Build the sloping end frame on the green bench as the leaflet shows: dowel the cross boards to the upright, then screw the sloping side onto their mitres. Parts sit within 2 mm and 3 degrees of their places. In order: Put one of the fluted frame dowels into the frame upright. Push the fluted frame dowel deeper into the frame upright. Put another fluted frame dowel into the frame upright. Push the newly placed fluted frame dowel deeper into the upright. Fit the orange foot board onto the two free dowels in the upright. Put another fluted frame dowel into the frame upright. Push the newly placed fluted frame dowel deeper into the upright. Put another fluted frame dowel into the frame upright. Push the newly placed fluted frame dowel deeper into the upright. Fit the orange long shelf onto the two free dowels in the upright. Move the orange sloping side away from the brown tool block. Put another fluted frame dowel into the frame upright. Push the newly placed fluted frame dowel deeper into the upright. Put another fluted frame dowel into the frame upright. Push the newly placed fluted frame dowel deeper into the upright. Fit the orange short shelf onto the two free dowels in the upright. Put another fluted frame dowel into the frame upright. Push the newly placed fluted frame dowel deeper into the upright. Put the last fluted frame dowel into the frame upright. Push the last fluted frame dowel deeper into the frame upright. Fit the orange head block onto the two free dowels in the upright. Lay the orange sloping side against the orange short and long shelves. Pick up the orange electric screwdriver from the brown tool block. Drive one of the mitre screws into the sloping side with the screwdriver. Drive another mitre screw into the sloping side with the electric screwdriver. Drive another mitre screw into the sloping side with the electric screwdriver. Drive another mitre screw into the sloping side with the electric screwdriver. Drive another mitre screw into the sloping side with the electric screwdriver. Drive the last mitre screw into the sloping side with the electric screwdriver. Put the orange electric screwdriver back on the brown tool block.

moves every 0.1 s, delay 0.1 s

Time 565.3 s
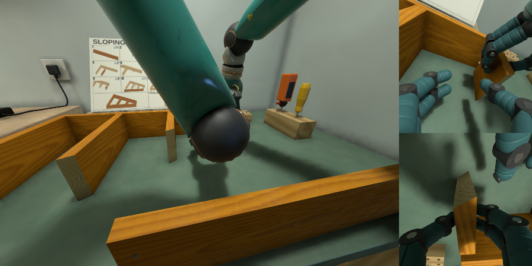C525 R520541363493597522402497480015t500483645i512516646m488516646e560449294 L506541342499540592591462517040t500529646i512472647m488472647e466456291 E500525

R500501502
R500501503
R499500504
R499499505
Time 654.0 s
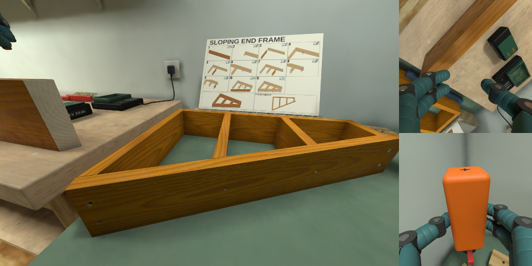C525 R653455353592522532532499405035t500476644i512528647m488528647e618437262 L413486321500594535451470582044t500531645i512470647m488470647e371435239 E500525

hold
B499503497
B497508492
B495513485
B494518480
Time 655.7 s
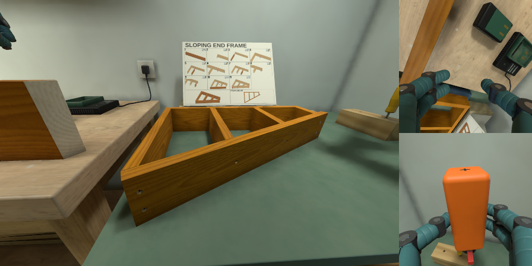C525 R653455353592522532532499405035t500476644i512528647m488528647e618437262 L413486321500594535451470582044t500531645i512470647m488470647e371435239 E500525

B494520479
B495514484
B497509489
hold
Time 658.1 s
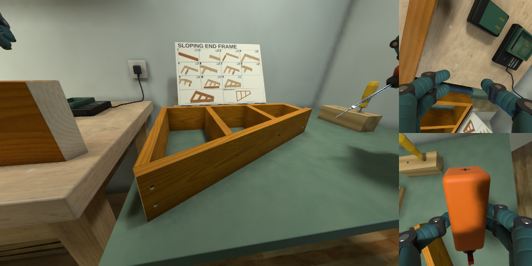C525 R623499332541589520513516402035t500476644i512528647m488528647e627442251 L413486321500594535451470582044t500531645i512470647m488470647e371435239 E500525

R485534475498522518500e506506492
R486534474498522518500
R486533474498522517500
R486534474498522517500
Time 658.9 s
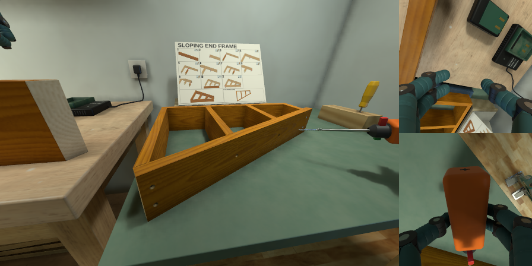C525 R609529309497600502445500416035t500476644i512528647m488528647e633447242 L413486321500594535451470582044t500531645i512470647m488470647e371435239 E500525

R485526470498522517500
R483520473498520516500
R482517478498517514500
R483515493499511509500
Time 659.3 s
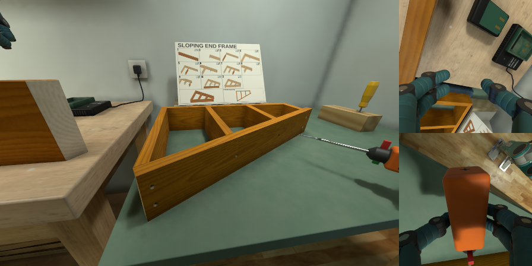C525 R601540297474596503424481438035t500476644i512528647m488528647e636449233 L413486321500594535451470582044t500531645i512470647m488470647e371435239 E500525

R485514506500505504500
R488511512
R492508511
R496503506
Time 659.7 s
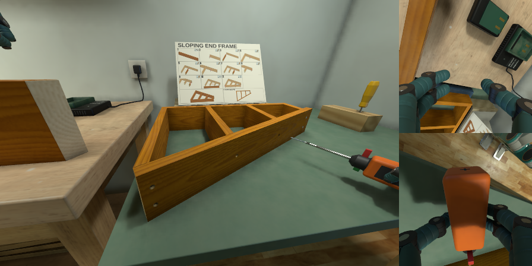C525 R596546299468595505421477444035t500476644i512528647m488528647e636451235 L413486321500594535451470582044t500531645i512470647m488470647e371435239 E500525

hold
R500499500
hold
hold
hold
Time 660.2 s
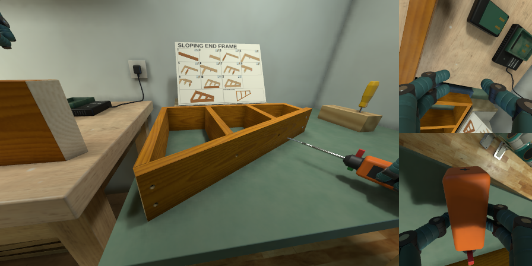C525 R595547300468595505421477443035t500476644i512528647m488528647e636452238 L413486321500594535451470582044t500531645i512470647m488470647e371435239 E500525

R499498504
R497498508
R496498509
R496499507499500500500
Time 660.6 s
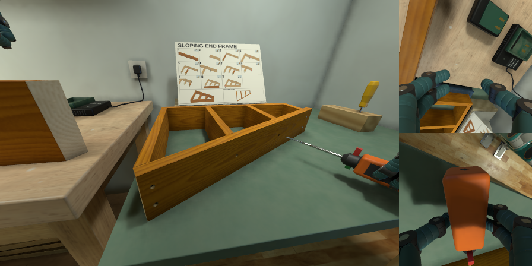C525 R594547302468595505421477443035t500476644i512528647m488528647e635452239 L413486321500594535451470582044t500531645i512470647m488470647e371435239 E500525

hold
R499499501
hold
hold
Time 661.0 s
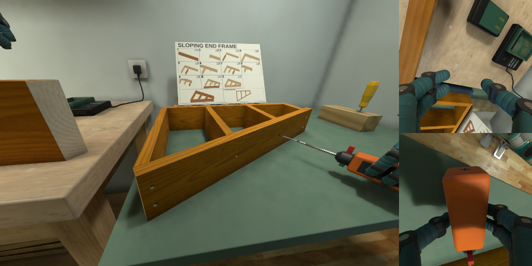C525 R593547304469595504421476444035t500476644i512528647m488528647e635453241 L413486321500594535451470582044t500531645i512470647m488470647e371435239 E500525

R499499502501499500500
R497499504e499497503
R496499505e497498507
R496499505
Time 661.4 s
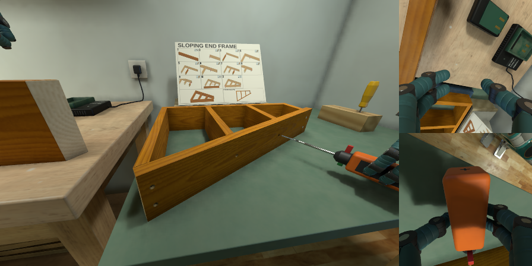C525 R593547304468595505421477443035t500476644i512528647m488528647e634453242 L413486321500594535451470582044t500531645i512470647m488470647e371435239 E500525

R496499505
R496498505
R498499503
hold
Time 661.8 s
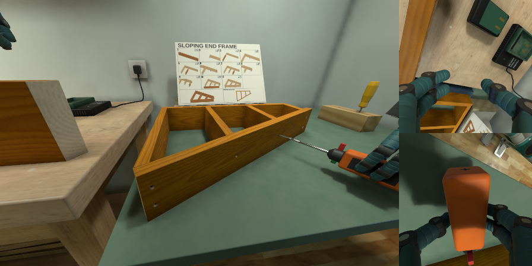C525 R591547307468595505421477443035t500476644i512528647m488528647e634453244 L413486321500594535451470582044t500531645i512470647m488470647e371435239 E500525

R500499500
hold
hold
R498499503
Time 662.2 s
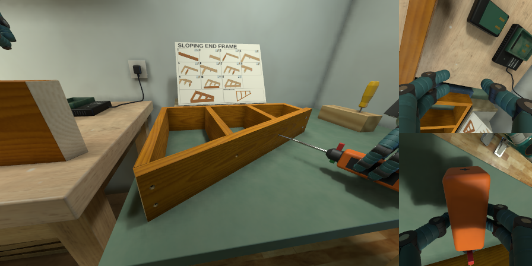C525 R591547307469595505421477443035t500476644i512528647m488528647e633453245 L413486321500594535451470582044t500531645i512470647m488470647e371435239 E500525

R496499506
R495499507
R495499506
R496499505
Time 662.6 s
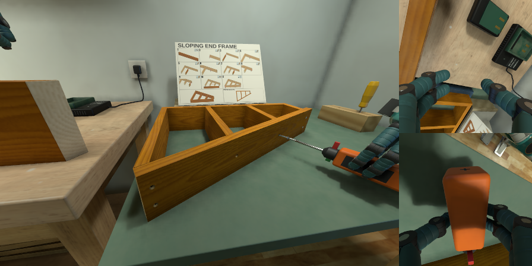C525 R589547309468595505421477443035t500476644i512528647m488528647e633453247 L413486321500594535451470582044t500531645i512470647m488470647e371435239 E500525

R497499504
R497498503
R498498503
R498498503
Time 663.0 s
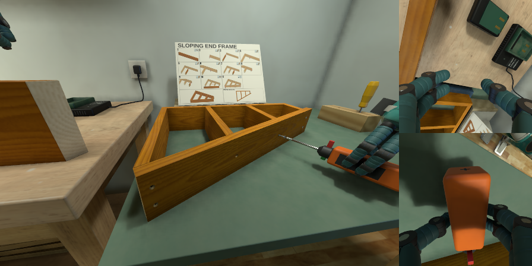C525 R588547311469595505421477443035t500476644i512528647m488528647e632454248 L413486321500594535451470582044t500531645i512470647m488470647e371435239 E500525

hold
hold
R497498504
R495498506
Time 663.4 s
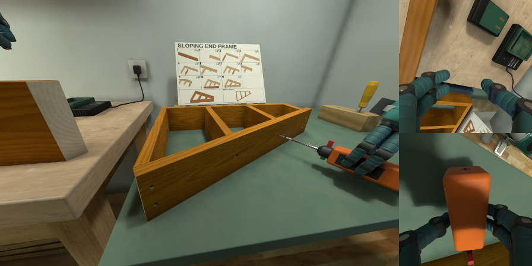C525 R588547311469595504421477443035t500476644i512528647m488528647e632454249 L413486321500594535451470582044t500531645i512470647m488470647e371435239 E500525

R494497507
R494496508
R494496508
R494496509
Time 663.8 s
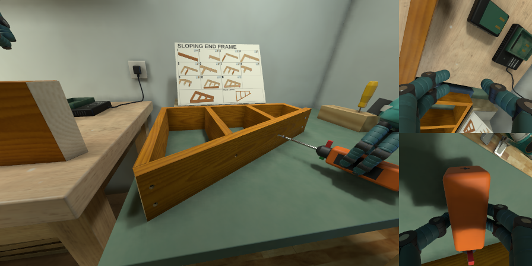C525 R588547311469595504421477443035t500476644i512528647m488528647e631454250 L413486321500594535451470582044t500531645i512470647m488470647e371435239 E500525

Rt500532485i500470488m500469488
hold
R493497508
R493497508
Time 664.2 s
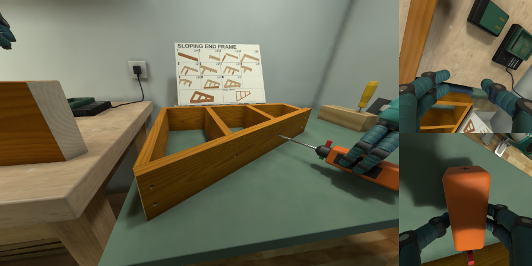C525 R588547311469595504421477443035t500476644i512528647m488528647e631454250 L413486321500594535451470582044t500531645i512470647m488470647e371435239 E500525

hold
hold
hold
R494496509
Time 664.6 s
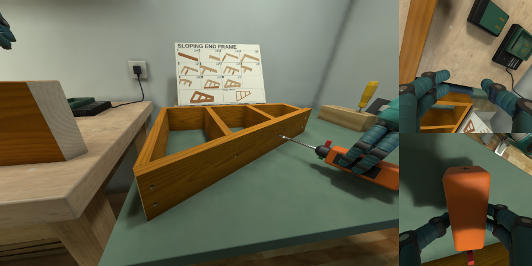C525 R587547312469595504421477443035t500476644i512528647m488528647e631454250 L413486321500594535451470582044t500531645i512470647m488470647e371435239 E500525

R493496509
R493496510
R492496510
R492495510
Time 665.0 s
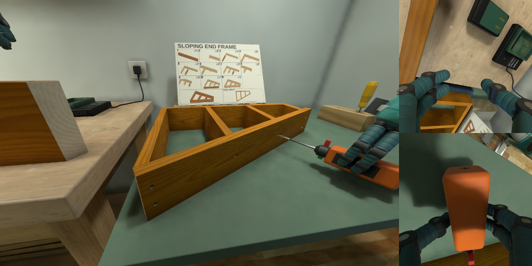C525 R587547312470595504421477443035t500476644i512528647m488528647e631454251 L413486321500594535451470582044t500531645i512470647m488470647e371435239 E500525

R492495510
R492495511
R492496511
hold
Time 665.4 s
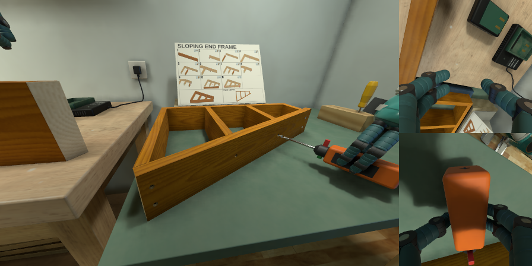C525 R587547312470595503421477443035t500476644i512528647m488528647e631454251 L413486321500594535451469582044t500531645i512470647m488470647e371435239 E500525

hold
R492495511
hold
hold
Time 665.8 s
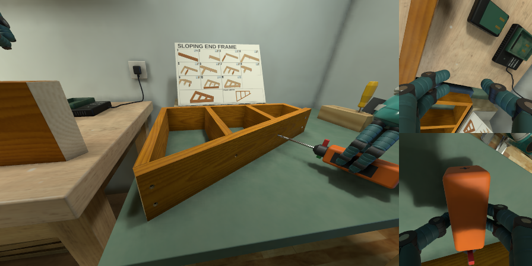C525 R587547313470595503421477443035t500476644i512528647m488528647e631454251 L413486321500594535451469582044t500531645i512470647m488470647e371435239 E500525

R492496510
R491496510
hold
R492495511
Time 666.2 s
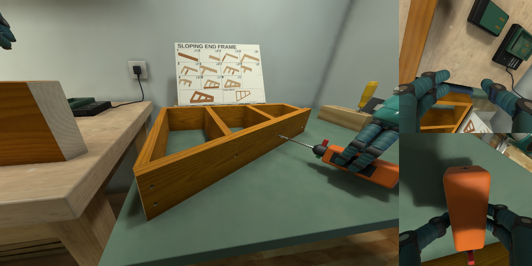C525 R587547313470595503421477443035t500476644i512528647m488528647e630455252 L413486321500594535451469582044t500531645i512470647m488470647e371435239 E500525

hold
R492496511
hold
hold
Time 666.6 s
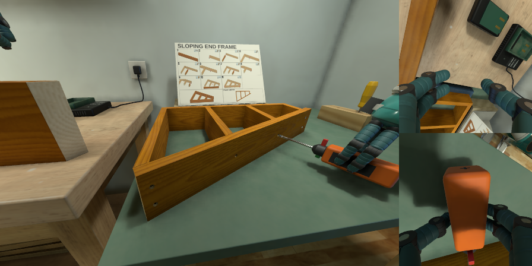C525 R586547313470595503421477443035t500476644i512528647m488528647e630455252 L413486321500594535451469582044t500531645i512470647m488470647e371435239 E500525

R492495511
hold
hold
hold
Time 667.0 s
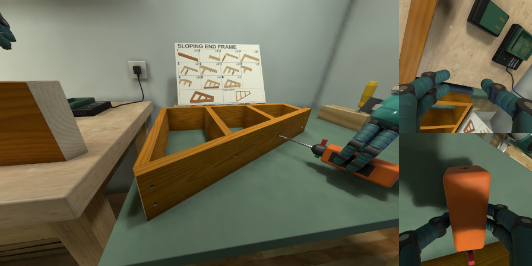C525 R586547313470595503421477443035t500476644i512528647m488528647e630455252 L413486321500594535451469582044t500531645i512470647m488470647e371435239 E500525

R492496511
hold
R491495511
hold
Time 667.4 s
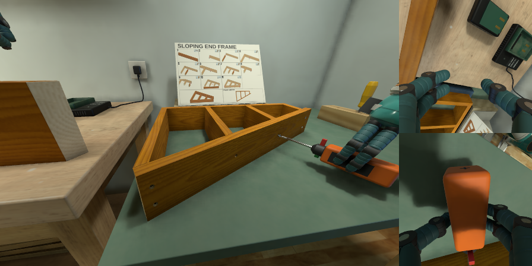C525 R586547314470595504421477443035t500476644i512528647m488528647e630455252 L413486321500594535451469582044t500531645i512470647m488470647e371435239 E500525

hold
hold
hold
R492496511
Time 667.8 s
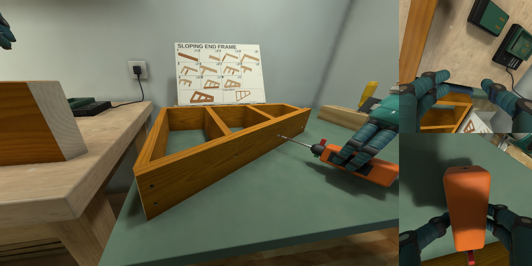C525 R586547314470595504421477443035t500476644i512528647m488528647e630455252 L413486321500594535451469582044t500531645i512470647m488470647e371435239 E500525

hold
R491495511
R491495511
hold
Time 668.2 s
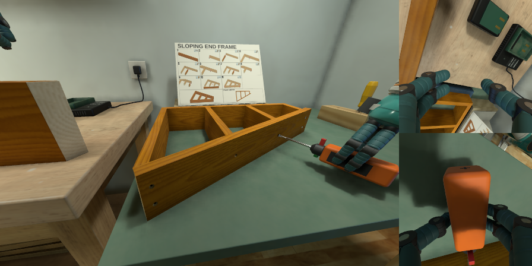C525 R586547314470595503421477443035t500476644i512528647m488528647e630455253 L413486321500594535451469582044t500531645i512470647m488470647e371435239 E500525

R491495512
hold
hold
hold
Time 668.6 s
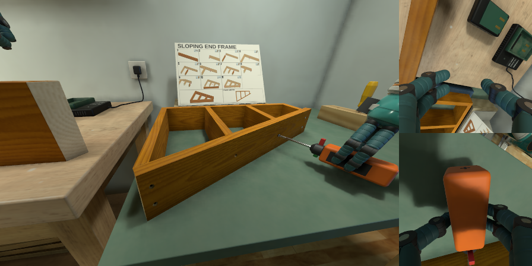C525 R586547314470595503421478443035t500476643i512528647m488528647e630455253 L413486321500594535451469582044t500531645i512470647m488470647e371435239 E500525

R491495512
hold
hold
R490495512
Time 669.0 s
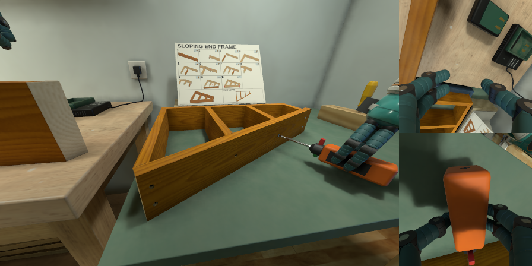C525 R586547314470595503421478443035t500476643i512528647m488528647e630455253 L413486321500594535451469582044t500531645i512470647m488470647e371435240 E500525

hold
hold
hold
hold
